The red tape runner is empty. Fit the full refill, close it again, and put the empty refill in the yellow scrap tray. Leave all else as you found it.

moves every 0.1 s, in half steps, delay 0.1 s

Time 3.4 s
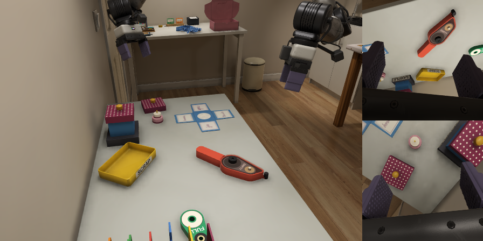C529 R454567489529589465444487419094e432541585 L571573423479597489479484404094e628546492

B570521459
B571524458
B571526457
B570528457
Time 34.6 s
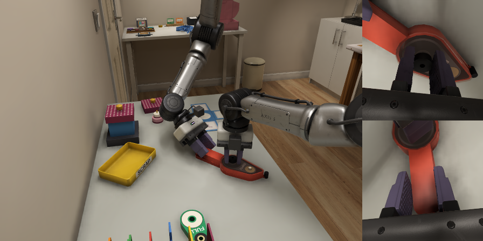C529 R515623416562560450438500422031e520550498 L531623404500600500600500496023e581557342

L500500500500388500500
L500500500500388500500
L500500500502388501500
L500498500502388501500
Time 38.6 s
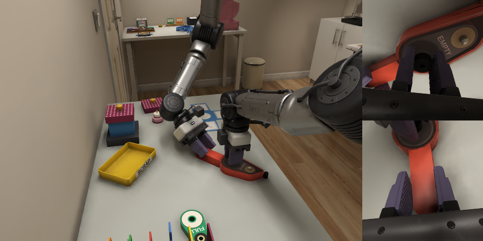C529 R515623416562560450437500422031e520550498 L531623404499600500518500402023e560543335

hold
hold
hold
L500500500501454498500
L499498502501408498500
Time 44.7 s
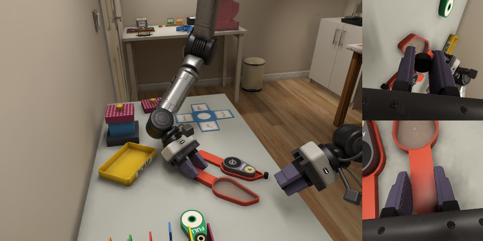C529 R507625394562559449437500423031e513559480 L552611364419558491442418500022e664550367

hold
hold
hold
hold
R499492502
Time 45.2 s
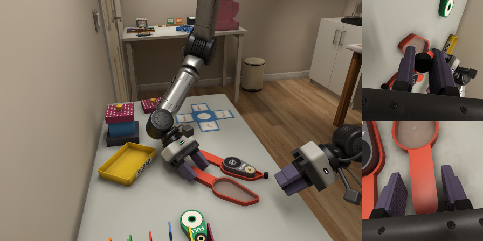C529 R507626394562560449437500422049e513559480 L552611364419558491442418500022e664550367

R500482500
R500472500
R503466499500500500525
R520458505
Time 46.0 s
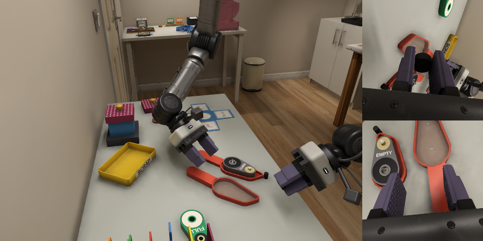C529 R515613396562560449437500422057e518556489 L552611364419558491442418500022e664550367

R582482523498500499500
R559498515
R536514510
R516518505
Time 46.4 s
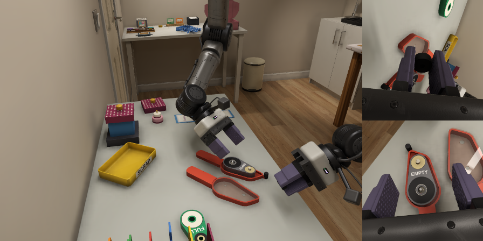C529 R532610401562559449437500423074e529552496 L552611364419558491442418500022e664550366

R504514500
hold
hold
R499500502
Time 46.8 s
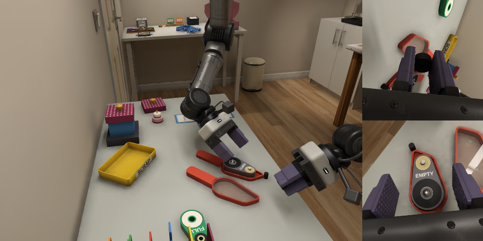C529 R534613402563559449437500423074e530552495 L552611364419558491442418500022e664550367

hold
hold
hold
R500516500
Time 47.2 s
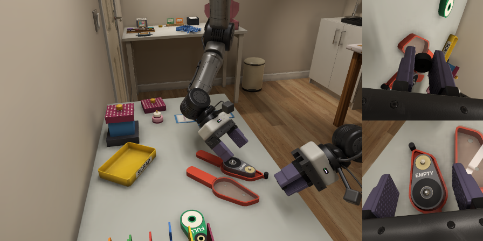C529 R534613402563559449437500422074e530552495 L552611364419558491442418500022e664550367

R500532500
R500536500
R502530501
R502526501
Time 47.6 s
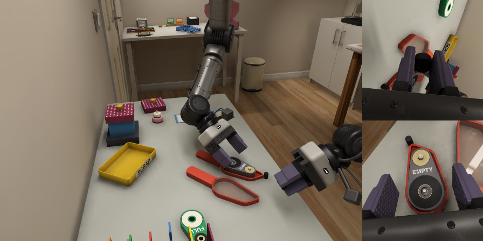C529 R533619402563559449437500422074e530553493 L552611364419558491442418500022e664550367

R500522500
R500514500
R500504500
hold
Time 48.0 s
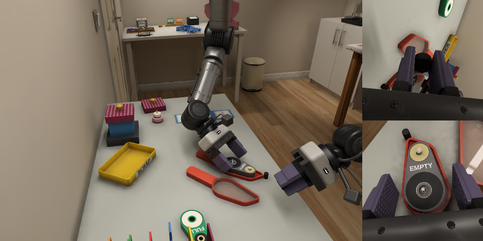C529 R534623402563559449437500422074e529554491 L552611364419558491442418500022e664550367

R500500500501500498460
R500500500501500498460
R500500500500500500460
hold
R500502500500500500460
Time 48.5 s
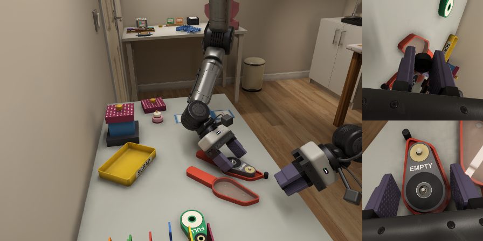C529 R534623402563559449437500422065e529554491 L552611364419558491442418500022e664550367

R500500500500500500460
R500500500500500500490
R500500500500500500490
R500500500500500500490
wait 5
R500488500
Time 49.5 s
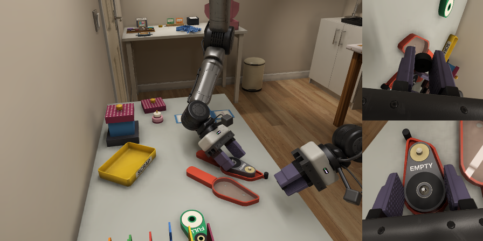C529 R534623402563559449437500422055e529554491 L552611364419558491442418500022e664550367

R500474500
R499458502
R495448497
R474450484500510500500
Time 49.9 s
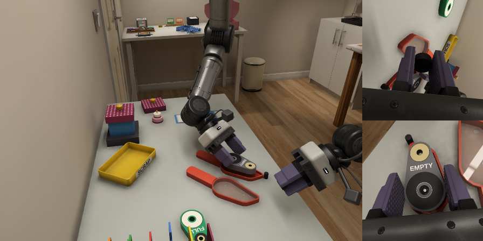C529 R534618402563559449437500422055e530553494 L552611364419558491442418500022e664550367

R450462471500522500500
R429480459498532499500
R416494450498536499500
R409502446500540500500
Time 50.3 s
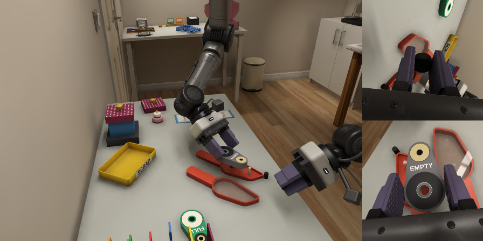C529 R526610398557559443429500430055e529553493 L552611364419558491442418500022e664550367

R407502445500540500500e509522451
R408502448500540500500e508522449
R409502449500540500500
R413504451502538501500
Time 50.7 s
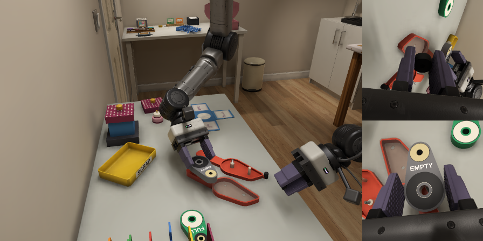C529 R505610385536558427410501456055e530557484 L552611364419558491442418500022e663549367

R420506455502536501500
R442514469499526502500
R467524482499516502500
R485524493
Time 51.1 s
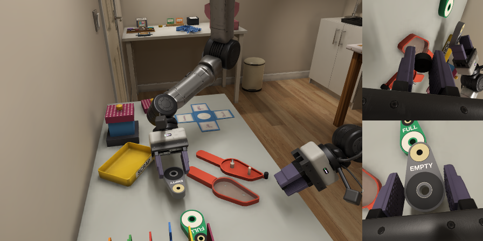C529 R488612376517558421402501479055e530561473 L552611364419558491442418500022e663550367

R497516498
R500508500
hold
hold
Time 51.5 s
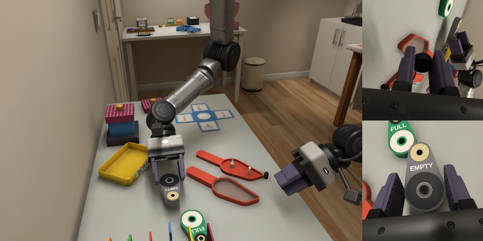C529 R486616375515558420402500482055e529562471 L552611364419558491442418500022e663550367

hold
R501520503
R501538503
R499540502
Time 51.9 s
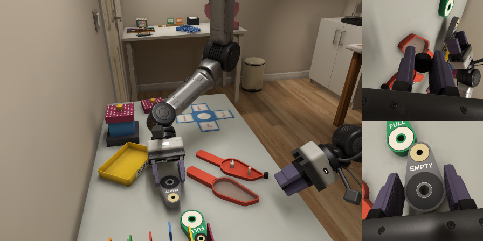C529 R487619375515558420402500482055e529562471 L552611364419558491442418500022e663550367

R500532500500500500518
R500518500
R500506500
hold
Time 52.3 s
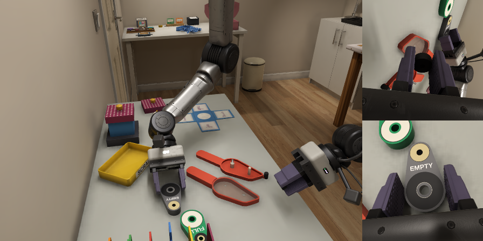C529 R487624375515558420402500482055e528563469 L552611364419558491442418500022e663550367

hold
hold
hold
hold
R500482500
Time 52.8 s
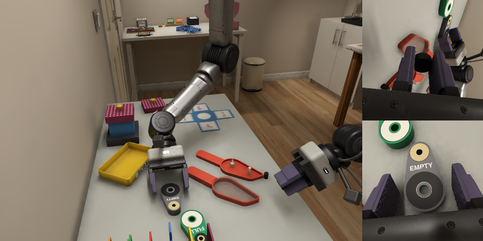C529 R487624375515558420402500482073e528563469 L552611364419558491442418500022e663550367

R501466498
R508458484502498501500
R520460463500494500500
R534468437498488499500
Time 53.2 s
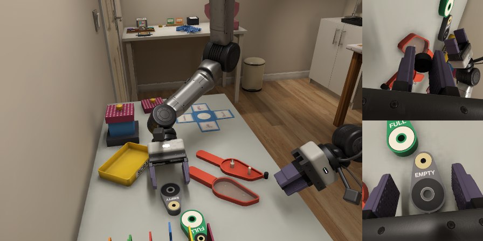C529 R488617373515559421402500481073e529563470 L552611364419557491442418500022e663550367

R544480421498486499500
R546488418498486499500
R543494426498486499500
R531506449500490500500
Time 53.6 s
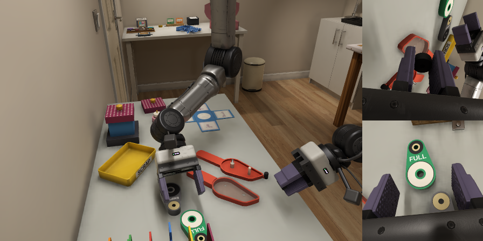C529 R497613357524558422404501471073e529564460 L552611364419558491442418500022e663550367

R519518469500494500500
R508520486
R502514497
R500506500
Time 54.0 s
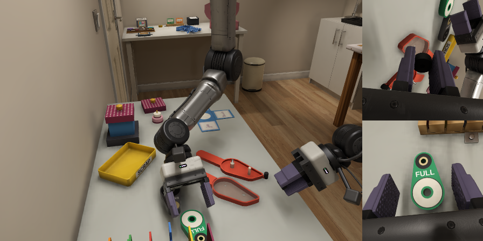C529 R501616351527558423405501468073e529565454 L552611364419558491442418500022e663550367

hold
hold
R500516500499500502500
R500532500
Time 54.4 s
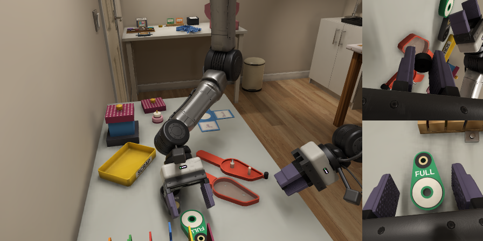C529 R501617351527557423405500468073e529565453 L552611364419558491442418500022e663550367

R500534500
R500526500502500501500
R499516502
hold
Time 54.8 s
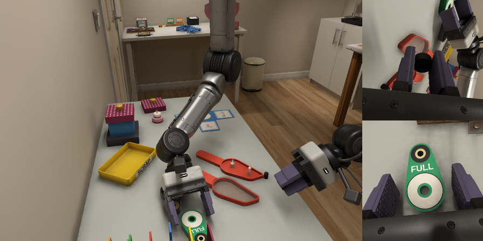C529 R501623351526558423405500468073e527566452 L552611364419558491442418500022e663550367

hold
R500500500500500500460
R500500500500500500460
R500500500500500500460
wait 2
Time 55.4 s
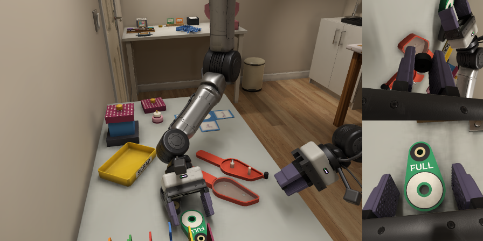C529 R501624351526558423405500468070e527566451 L552611364419558491442418500022e663550367

R501500498500500500460
R501500498500500500460
R500500500500500500490
R500500500500500500490
R500500500500500500490
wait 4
R500488500
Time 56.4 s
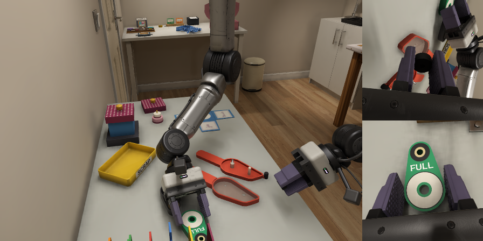C529 R501624351526558423405500468055e527566451 L552611364419558491442418500022e663550367

R501472503
R509462515500496500500
R521462531500490500500
R538470556498482499500
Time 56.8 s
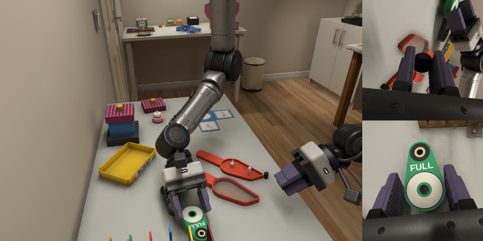C529 R501619352527558423406500467055e529565454 L552611364419558491442418500022e663550367

R550482575498476499500
R556488584500474500500
R556488584500472500500
R556486584498472499500
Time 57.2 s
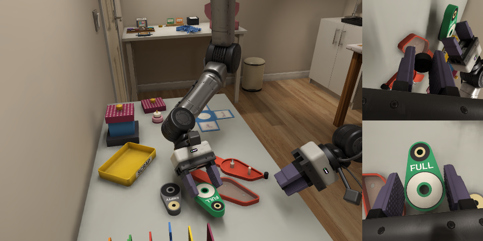C529 R509615364537558427411499455055e530563468 L552611364419558491442418500022e663550367

R555486586499472497500
R556488584501472498500
R555488583500474500500
R552490579500476500500
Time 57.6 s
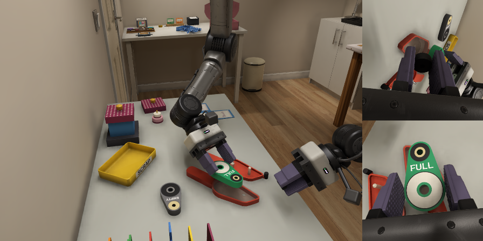C529 R523611385553558438424500435055e530557484 L552611364419558491442418500022e663550367

R548494574500476500500
R535506554500482500500
R521518531500490500500
R509520512
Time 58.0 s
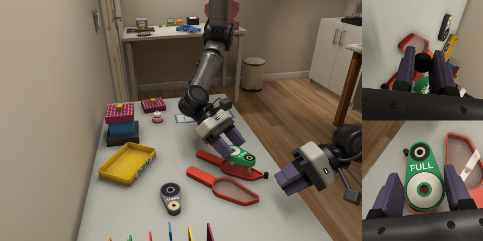C529 R532610399561558446434499425055e529551495 L552611364419558491442418500022e663550367

R502516504500498500500
hold
hold
hold
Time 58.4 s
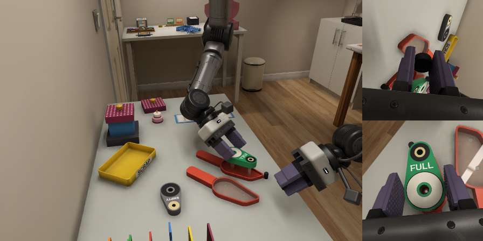C529 R533614402563558448437499423055e529551495 L552611364419558491442418500022e663550367

hold
R500504500
R500508500
R500510500
R500512500
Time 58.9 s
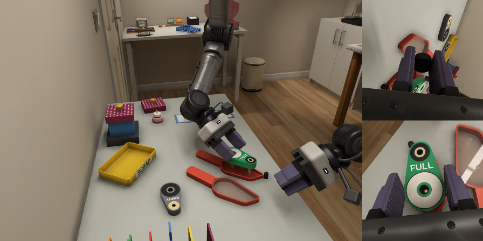C529 R533615402563558448437499423055e529552495 L552611364419558491442418500022e663550367

R500512500
R500512500
R500512500
R500512500
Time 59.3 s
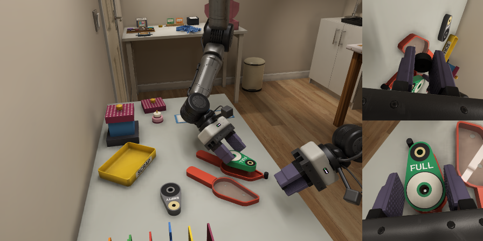C529 R533617402563558448437499423055e529552494 L552611364419558491442418500022e663550367

R500510500
R500510500
R500512500
R500512500
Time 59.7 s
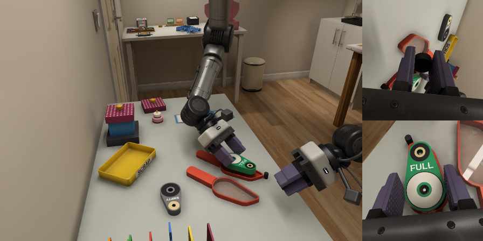C529 R533620402563558448437499423055e529553493 L552611364419558491442418500022e663550367

R500512500
R500512500
R500510500500500500518
hold
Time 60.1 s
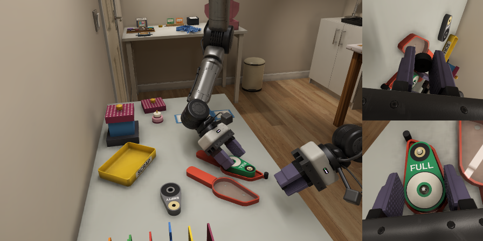C529 R533622402563558448437499423055e529554492 L552611364419558491442418500022e663550367

R500502500
hold
hold
hold
